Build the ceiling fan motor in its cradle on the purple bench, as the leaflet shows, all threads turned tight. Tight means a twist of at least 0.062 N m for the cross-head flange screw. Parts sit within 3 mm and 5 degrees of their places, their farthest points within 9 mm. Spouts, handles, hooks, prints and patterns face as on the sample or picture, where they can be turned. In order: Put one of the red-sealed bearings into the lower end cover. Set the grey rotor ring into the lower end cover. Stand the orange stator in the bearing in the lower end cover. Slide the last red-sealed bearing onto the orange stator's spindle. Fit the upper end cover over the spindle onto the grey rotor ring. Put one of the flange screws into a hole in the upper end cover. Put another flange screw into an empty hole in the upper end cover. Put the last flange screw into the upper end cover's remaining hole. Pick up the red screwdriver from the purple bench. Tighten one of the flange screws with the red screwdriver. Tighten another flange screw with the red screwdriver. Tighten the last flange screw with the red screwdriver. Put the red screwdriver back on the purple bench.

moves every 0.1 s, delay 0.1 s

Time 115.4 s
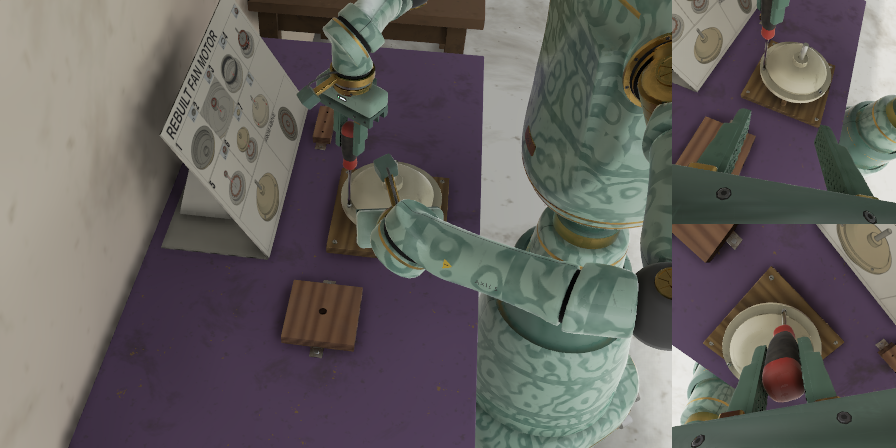C547 R505722499500600500431500573026e531683564 L519709447496564577600501505060e587668375

R500504501500561500500e497489506
R500504501500556500500
R500504501499535500500
R500504501499512500500
hold
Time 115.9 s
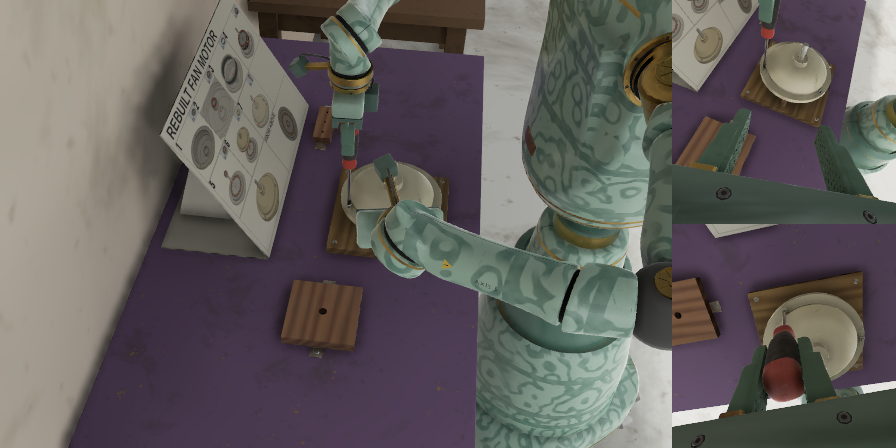C547 R505722500500600500510500600026e529677567 L519709447496564577600501505060e587668375

hold
hold
R501504500500525500500
R501504501500550500500
R501504501499560500500
R501504501499561500500
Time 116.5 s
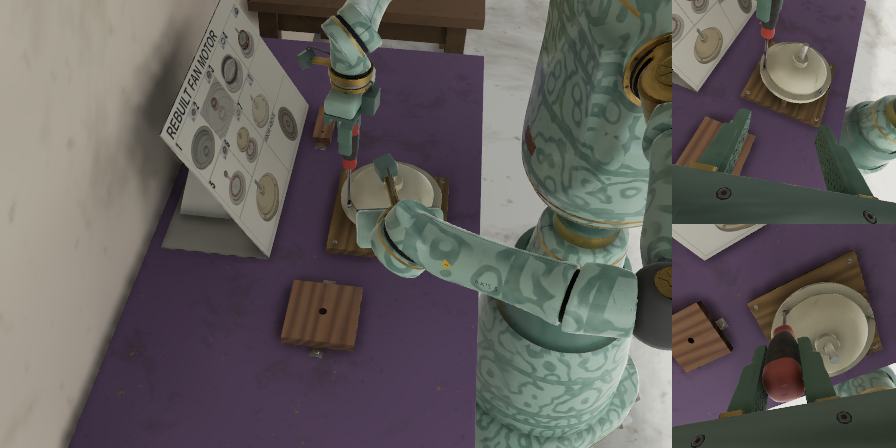C547 R505722500500600500546500589026e528674568 L518709447496564577600501505060e587667375

R501503501500560500500e498488503
R502503501500560500500
R502503501500560500500
R501503500499556500500
R501503500500535500500
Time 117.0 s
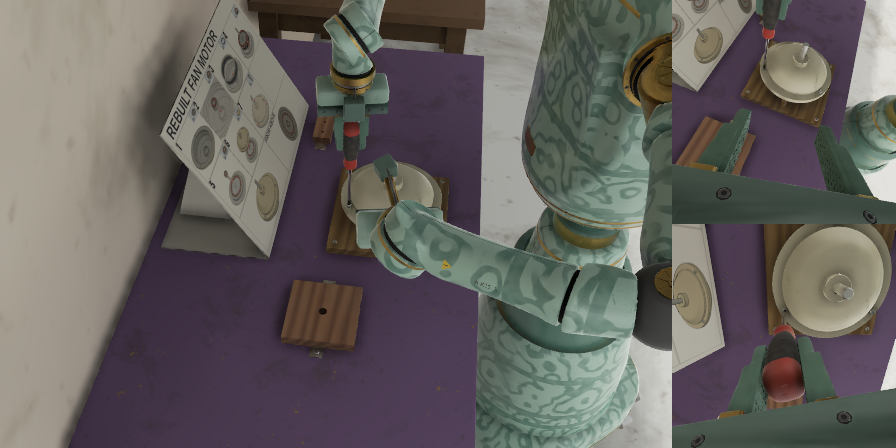C547 R506722500500600500600500497026e527666569 L518709447496564577600501505060e587668375

R501503500500513500500
hold
hold
hold
R501503500500525500500
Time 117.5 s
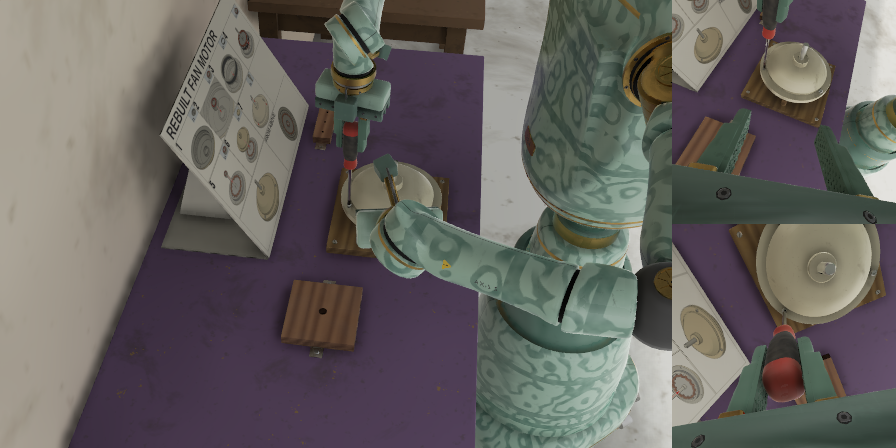C547 R506722500500600500594500466026e527664569 L518709447496564577600501505060e587668375

R501503499500550500500
R501503499500559500500
R501504499499560500500
R501504499499559500500
R501504498499559500500
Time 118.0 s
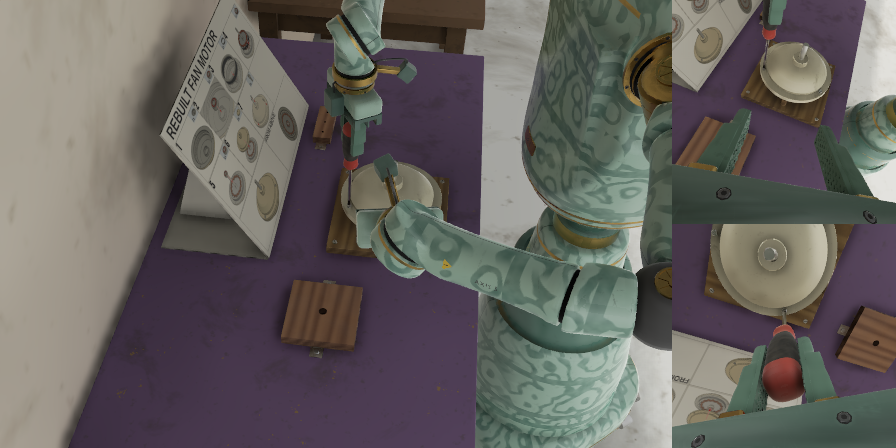C547 R506722500500600500530500405026e526657568 L518709447496564577600501505060e587667375

R500504498499560500500
R500504499499560500500
R499504499499561500500
R499504499499556500500
R499504499500535500500
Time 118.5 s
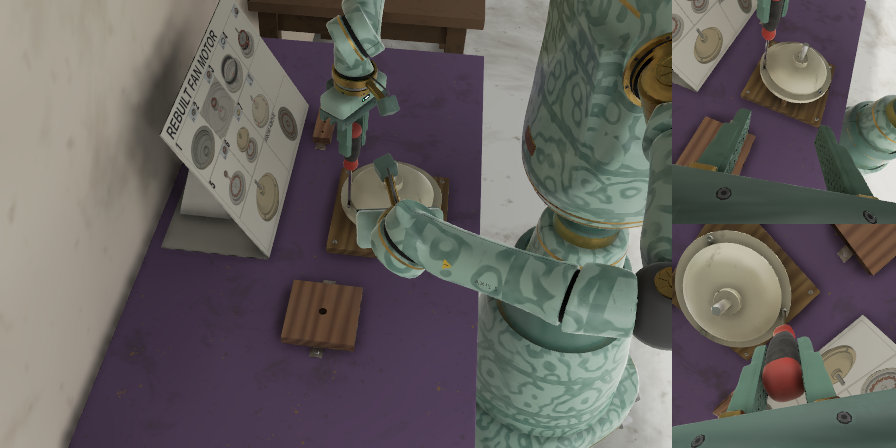C547 R506722499500600500427500431026e527648565 L519709447496564577600501505060e587668375

R500504500500512500500
hold
hold
hold
hold
R500500500
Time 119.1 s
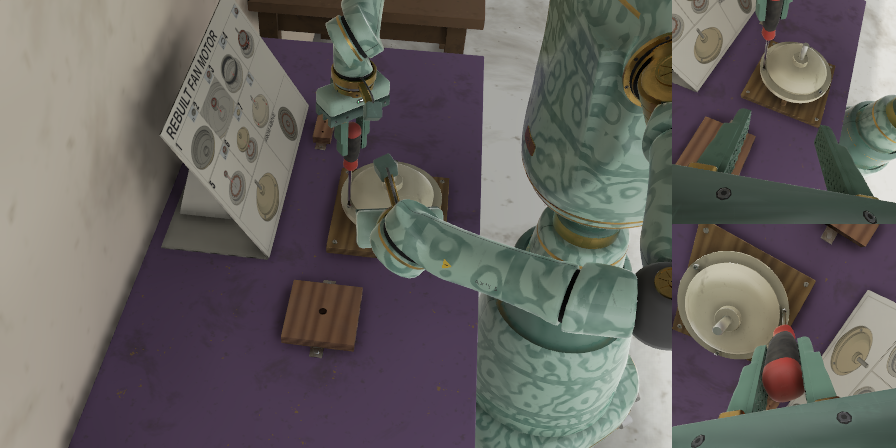C547 R506722499500600500415500447026e528645564 L518709447496564577600501505060e587668375

R500496500500494500500
R501495501500473500500
R502498502500452500500
R502500501500443500500
R500501501500442500500
